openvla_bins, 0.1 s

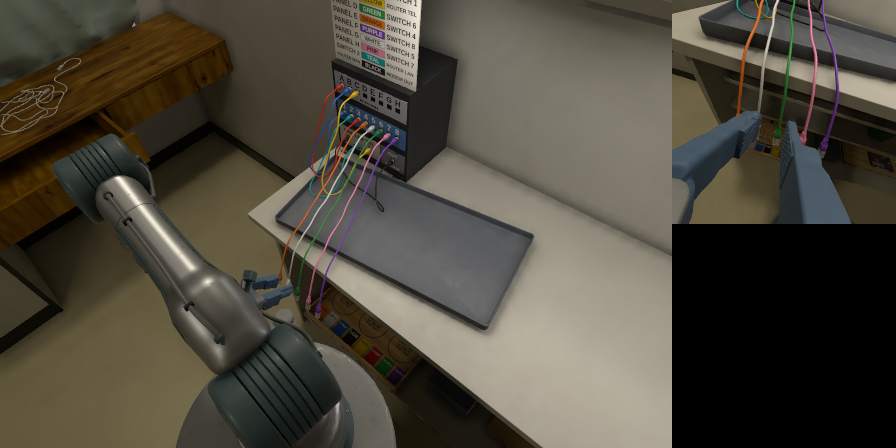R -129 168 1102, 57 -14 81, 75 49 -45, 30. Base. Camera 1681, -9 -63 -77

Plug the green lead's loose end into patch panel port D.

128 128 129 127 128 127 84 128 128 128
